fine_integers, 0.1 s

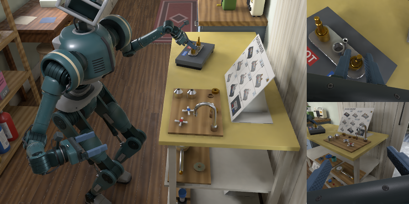R 333 -399 183, 52 85 -7, 84 -50 23, 110. L 355 592 111, 63 41 -67, 54 -84 0, 28. Base. Camera 899 -1010 952, -37 71 -60, 90 44 -5
33323,-39852,18269,-16059,-11551,-17023,11000,35488,59220,11070,-25647,-7542,-11456,2773,0,0,0

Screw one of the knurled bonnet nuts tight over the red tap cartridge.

33332,-39858,18266,-16063,-11546,-17020,11000,36094,58483,13931,-25766,-8451,-10454,2773,1,1,0
